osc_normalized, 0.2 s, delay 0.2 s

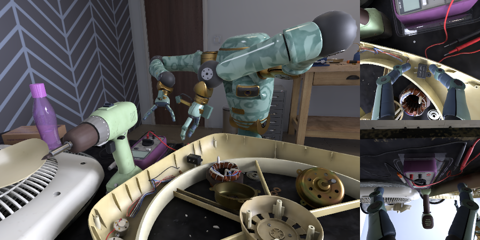R 390 -122 92, 55 39 -74, -59 80 -2, 83, tips 0 -57 93, 0 56 93. L 445 97 107, 28 -26 -92, -91 -38 -17, 25, tips 0 18 96, 0 -18 97. Camera 787 506 323, -59 -75 -31, -77 63 -5

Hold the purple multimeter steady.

[0.005, 0.003, 0.000, -0.005, -0.007, -0.013, -1.00, 0.000, 0.000, 0.000, 0.000, 0.000, 0.000, 0.000, 0.000, 0.000, 0.000, 0.000, 0.000, 0.37, 0.000, 0.000, 0.000, 0.000, 0.000, 0.000]
